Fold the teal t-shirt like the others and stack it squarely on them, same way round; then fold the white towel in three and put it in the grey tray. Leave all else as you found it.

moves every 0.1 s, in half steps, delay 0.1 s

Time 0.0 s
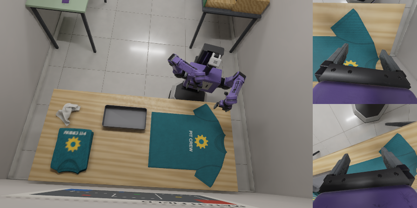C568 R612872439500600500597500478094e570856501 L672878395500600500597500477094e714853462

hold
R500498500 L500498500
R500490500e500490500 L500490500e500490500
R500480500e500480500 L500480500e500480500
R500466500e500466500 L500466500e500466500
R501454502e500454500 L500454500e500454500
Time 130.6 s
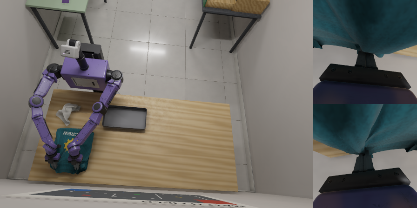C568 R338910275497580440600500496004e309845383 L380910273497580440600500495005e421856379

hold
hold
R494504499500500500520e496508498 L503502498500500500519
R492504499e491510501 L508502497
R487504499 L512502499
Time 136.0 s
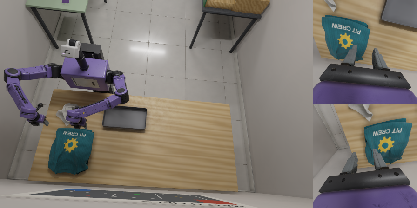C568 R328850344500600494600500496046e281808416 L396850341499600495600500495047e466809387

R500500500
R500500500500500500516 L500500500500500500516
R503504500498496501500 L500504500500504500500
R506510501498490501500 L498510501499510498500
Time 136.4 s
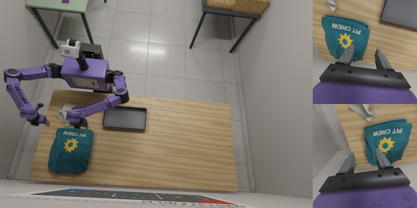C568 R328850344500600495600500496062e281809415 L396850341500600495600500495062e466809387

R507520502497482502500 L497520502496518498500
R510528503495474504500 L494528502495526496500
R512536503494468505500 L492536503494532495500e508528487
R516542505494462505500 L491540504492538496500
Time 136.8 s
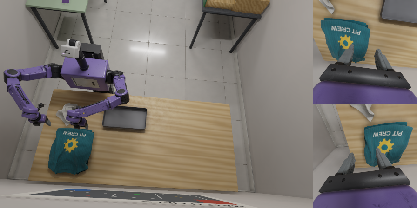C568 R329853345499600493600502505062e280810415 L395853341500600493599499486063e467811387

R518544507492458506500 L491544504492542496500
R518546507492456506500 L491546504492544496500
R519548509492456506500 L490548507491544494500
R520548507492456506500e483534490 L490550507491544494500e510538483
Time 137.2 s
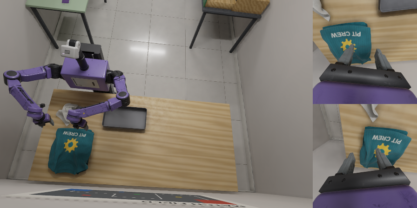C568 R332859345498599489597505524062e278813414 L394858342501599489594496468063e468816384

R520550507492456506500 L490550507491544494500e510540483
R519550506492456506500 L489550505492544496500e510542483
R519550506492456506500 L489550505492544496500e509540486
R518550507492456506500 L490550507491544494500e508538487
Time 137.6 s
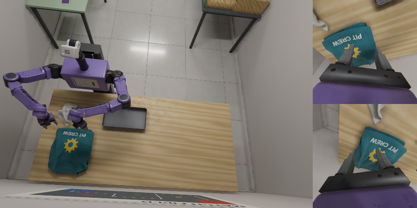C568 R335867346498599484587510548062e275819413 L392867343500599484582491444063e470821382

R519550509492456506500 L489550508491544494500e508540487
R519552509491456509500 L489550508490544493500e503538488
R519552509491456511500 L490552507491542491500e503540488
R519552509491458511500 L491552509490542490500e499538488
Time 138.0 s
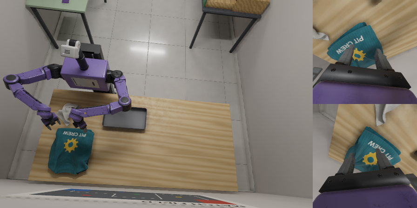C568 R337874347498598480575515565062e273823412 L391874344499598480569486429063e471827380

R519552509491458511500 L491552509491542487500e499540488
R519552509491458511500 L490552510491542487500e497536490
R519552509492458513500 L490552510491542487500e496534491
R519552509491458514500 L490554510489542488500e500534493
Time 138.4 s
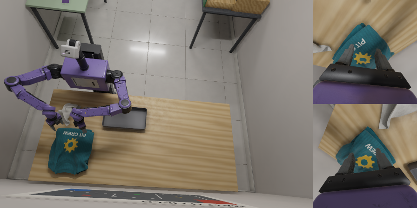C568 R341883349497596474555523580062e273827410 L389883345500597474547477415063e471833378

R519554509491458514500 L490554510489542488500e500540493
R519554509489458513500 L490554510489542488500
R519556509491458511500 L491556511491542487500
R517556510492458513500 L489554513491542487500
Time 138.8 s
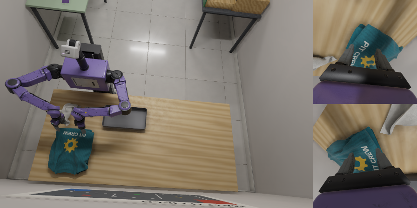C568 R344892350497595468533531589062e273831408 L387891347500595469526470408063e470839377

R517552510492460513500 L491552511492540489500
R516546508493464510500 L491546511493536490500e500536497
R513536508494472509500 L493538508492528493500e500534497
R511528505495480506500e501514494 L495528506494520495500
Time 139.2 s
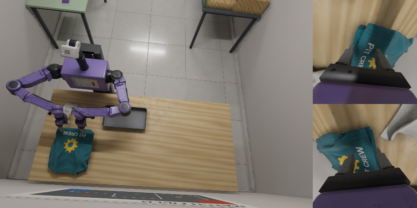C568 R346899351497593465514535592062e273835407 L386899348499594465506465406063e470844376

R505516504498488504500e498512497 L495516504
R504510502498494501500e497512500 L500510503499506498500
Re500504500
L500500500
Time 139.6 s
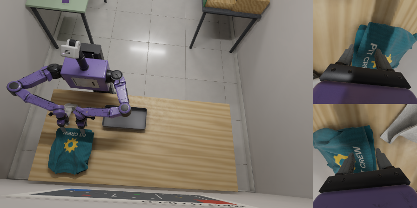C568 R347903352498593463504537593062e273837406 L385902349498593463497463407063e470848376

hold
hold
R500504500 L500504500
R500510500 L500510500
R500518500 L500518500
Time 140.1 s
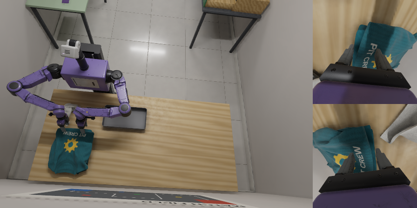C568 R347903352498593462504538593062e273837406 L385902349498593463496463407063e470848376

R500526500 L500524500
R502532499 L499532498
R502536499 L500538500
R502540499 L500540500
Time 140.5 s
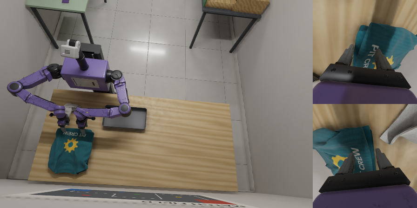C568 R347906352498593462504538593062e273838406 L385906349498593463496463407063e470850376

R502540499 L502542499
R502540499 L500538497
R503534500e502522493 L500534500
R503528500 L500528500e498524501
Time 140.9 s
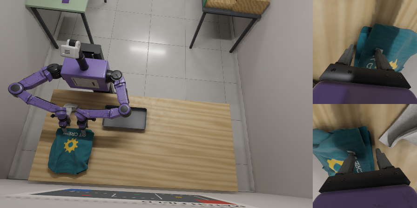C568 R348912351498593462504538593062e274841404 L385912348498593463496463407063e470853376

R502520499 L500520500e498520501
R502512499 L500512500e498516501
Le500502500
R500506500
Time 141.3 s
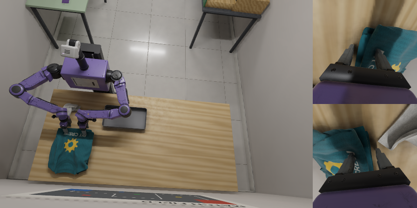C568 R348916351498592462504538592062e274843404 L385915348498593463496463407063e469855376

hold
hold
hold
R501506502 L501504502500500500500
R501506504500500500500 L501504504
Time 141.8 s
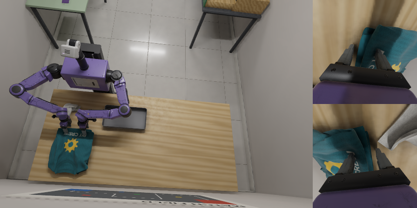C568 R348916351498592461505539592063e274843404 L385915349498593462496462407063e469855376

R500506507 L500504507497500500500
R501506512497498500500 L499504513496500501500
R502506516496498501500 L500506517494500499500
R503506520493498500500 L501506522493500500500
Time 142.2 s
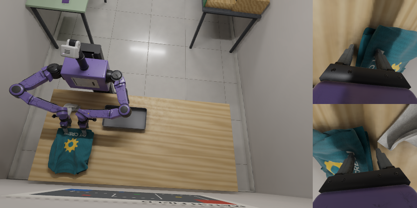C568 R348916352498592460504540592063e274843404 L385916349498592461496461408063e469855376

R501506522493500500500 L502504523493500500500
R501506522493500500500 L500504524493500500500
R499506523493500500500 L501502522493500500500e503504500
R499506523493500500500 L501502522491500501500e498508501
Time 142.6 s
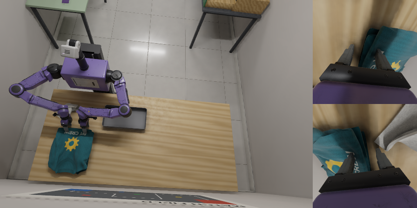C568 R348916354498590456504544590063e273844405 L386916353498590457496457410063e470854376

R499506523493500500500 L501502522490500500500
R501504522493500500500 L501502522490500500500
R501504519493500500500 L501504522492500499500
R501504519493500500500 L501502519493500500500
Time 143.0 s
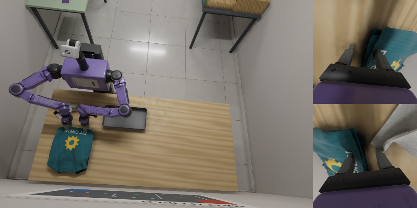C568 R348917358498588452504548588063e272844406 L386917356498588453497453412063e470855376

R501502514494500499500 L499502516
R501502512 L501500512496500501500
R500502507497500500500 L500500507
hold
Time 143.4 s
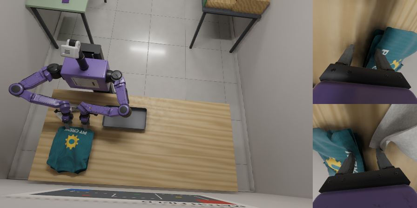C568 R348917360498586449504551586063e271845406 L386917358498586450497450414063e469855376

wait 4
R500500500
hold
hold
L500492500
L500484500503500500500
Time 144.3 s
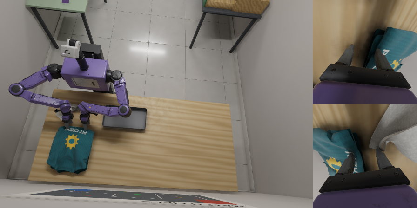C568 R348917360498585448504552585063e271845406 L386917359498586449497449414063e469855376

L499472498504500499500
L499464496507500500500e506486501
L499464491509500499500e507482500
L501470484512500499500e508486501
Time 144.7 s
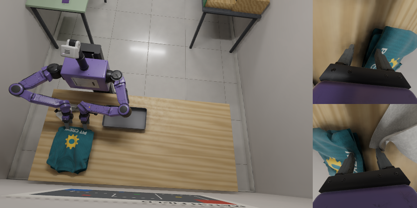C568 R348917360498585448504552585062e271845406 L386914359498587450497450413063e469853376

L500478470513500501500e504494502
L498484457514500499500e506498501
L498496457513500501500
L498508467510500500500
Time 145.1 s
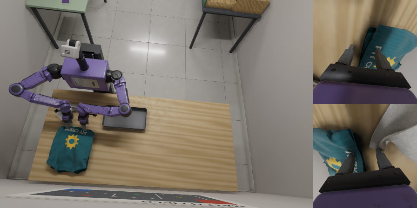C568 R348917360498585448504552585062e271845406 L386910355498590456496456410063e470851376

L499524481507500500500
L500534490
L500538497
L500534500e498524501
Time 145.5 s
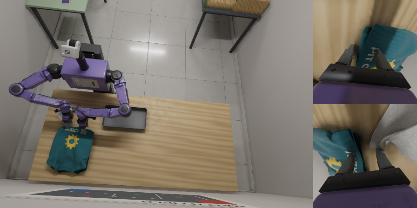C568 R348917360498585448504552585062e271845406 L385912351498592461496461408063e470853376

L500524500
hold
hold
L501504502503500500500
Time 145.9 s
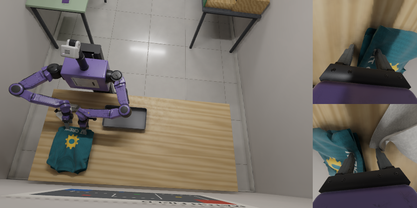C568 R348917360498585448504552585062e271845406 L385916351498592461496461408063e470856376

hold
hold
hold
L500504503500500500500
L501504504
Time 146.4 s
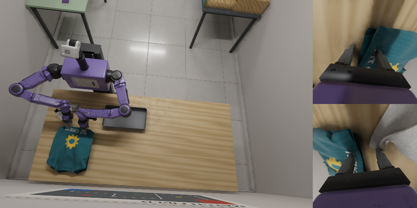C568 R348917360498585448504552585062e271845406 L385916351498592461496461408063e470856376

L500506507498500501500
L501506512497500500500
L501506514497500500500
L502504516496500501500
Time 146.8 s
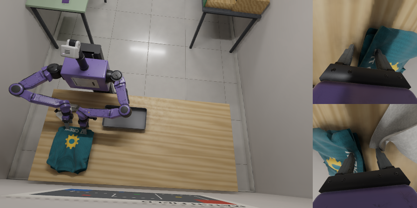C568 R348917360498585448504552585062e271845406 L385916351498591459496459409063e470856376

L500504517496500501500
L501504519494500499500
L501504519494500499500
L501502519493500500500
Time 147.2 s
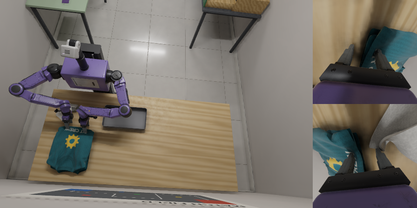C568 R348917360498585448504552585062e271845406 L386917354498590456496456410063e470856376

L501502519493500500500
L501502519493500500500
L500502517
L501502514496500501500
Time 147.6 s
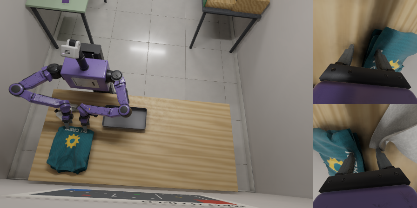C568 R348917360498585448504552585062e271845406 L386917357498588453496452412063e470855376

L499502513496500501500e500506500
Le498510501
hold
hold
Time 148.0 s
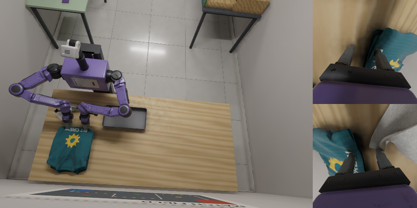C568 R348917360498585448504552585062e271845406 L386917358497587451497450413063e469856376

hold
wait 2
R499500498500500500497 L500500500497500500497
R500500497497500500500 L500498500494500499500
R499500496496500501497 L500498500492500499497
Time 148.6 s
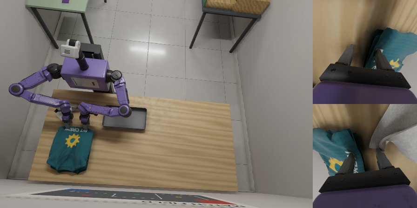C568 R348917360498585448504552585059e271845406 L386917359497587450497450413060e469856376

R500502497493500500500 L500498497490500500500
R500502497493500500497 L500500497491500501497
R499502496493500500500 L499500496491500501500
R499500496493500500497 L499500496493500500497
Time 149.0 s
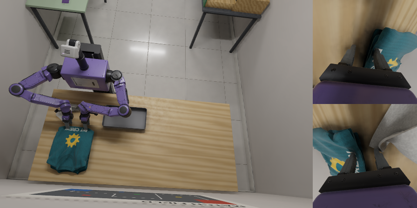C568 R348917360498584446503554584054e271845406 L386917358498585447496447415054e469856376

R499500496493500500500 L499500496493500500500
R499500496493500500497 L499500496492500499497
R499500496493500500500 L502500496490500500500
R499500496493500500497 L502500496490500500497
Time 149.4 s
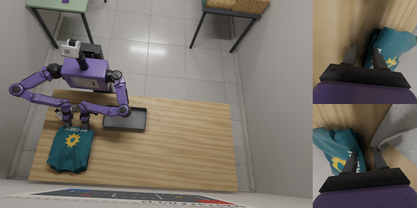C568 R348917359498581442503558581048e271846406 L386917358497582443497443418049e468856376

R499500496491500501500 L499498496491500501500
R500502497491500501497 L499498496493500500497
R500500497491500501500 L499498496493500500500
R500500497493502500497 L500500497493500500497
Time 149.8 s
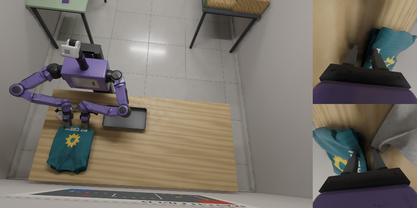C568 R348917359497579438503562579043e271847406 L386917357497579439497439421043e468856376

R499500496493500500500 L500500497493500500500
R499500496494500499497 L500500497494500499497
R499500496494500499500e495508504 L500498497496500501500
R500500497497500500497e497508502 L499498498496500501497
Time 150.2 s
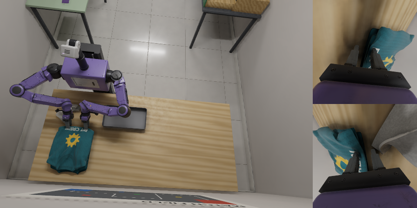C568 R348917358497576435503565576037e272847406 L386917356497577436497436424037e468856375

R499498496496500501500 L499498498496500501500
R499498496496500501497 L500498497496500501497
R499498496 L499498496496500501500
R499500496496500501497 L499498496496500501497
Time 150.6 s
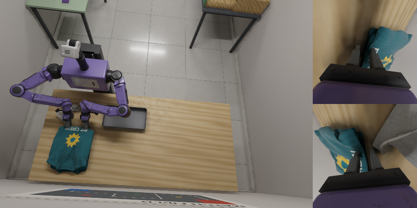C568 R348917358497575433503567574032e271848406 L386916356497575434497434425032e467856375

hold
R500500497496500501497 L500500497497500500497
R500498497 L500500497497500500500
R500498497496500501497 L500500497494500499497
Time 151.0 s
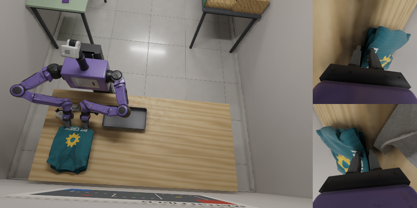C568 R348917357497573432503568573026e271849406 L386916356497574432497432426026e467856375

L500498497
R500498497494500499497 L500498497494500499497
hold
R499498496497500500497 L500498497497500500497
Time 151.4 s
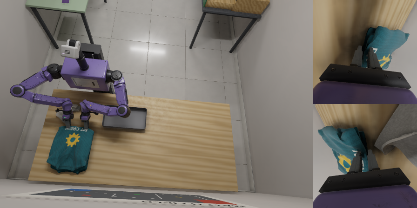C568 R348916357497572430503570572020e272849406 L386916355497572431497431428020e467856375

L500498497
R499498496500500500497 L500498497498500501497
L500498497
R500498497500502500497 L500498497500500500497
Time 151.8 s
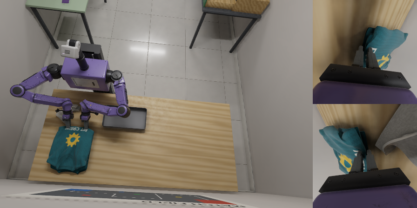C568 R348916356497571429503571571015e271849406 L386916355497571430497430429014e467856375

R500498497 L500496497500500500500
R500498497498500501497 L500496497500500500497
R500496497 L499496498
R500496497497500500497 L499498498500500500497
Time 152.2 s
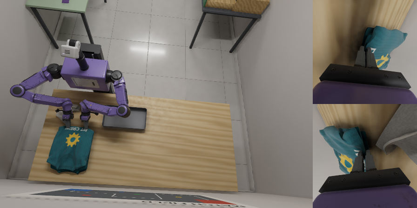C568 R348915356496571429503571570010e272849406 L386915354497571429497429429008e467855375

L499496498
R499498498500500500497 L500498497500500500500
R499498498500500500500
R499496498 L500498497
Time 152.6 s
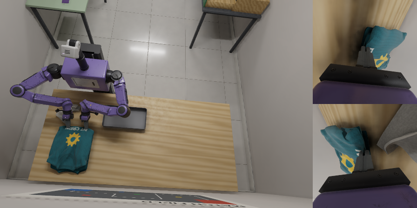C568 R348915356497570428503572570004e272849406 L386914354497571429497429430003e467855375

R500496497 L500496497
R500496497
R500496497500500500507 L499496496
R500496497 L499496498498500501500e501508502
